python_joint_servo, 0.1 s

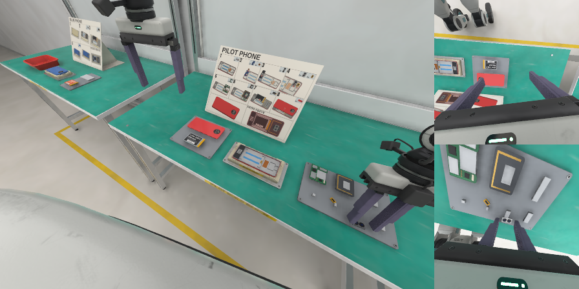R joints 108 59 -122 103 -71 87 41, 363 -324 30, -34 1 -94, -5 -100 1, 42. L joints -48 138 52 75 121 -92 23, 519 335 235, 0 0 -100, 0 100 0, 128. Torso joints 298. Base. Camera 144 24 464, 62 20 -76, 31 -95 0
right.servo_j([1.881, 1.024, -2.133, 1.795, -1.245, 1.510, 0.717])
right.gripper.move(0.042)
left.servo_j([-0.833, 2.410, 0.903, 1.310, 2.107, -1.597, 0.404])
left.gripper.move(0.128)
torso.move(0.298)
base.move(0.000, 0.000, 0.000)

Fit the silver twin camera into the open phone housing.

right.servo_j([1.926, 1.105, -2.127, 1.917, -1.332, 1.463, 0.777])
left.servo_j([-0.832, 2.410, 0.903, 1.311, 2.107, -1.597, 0.405])
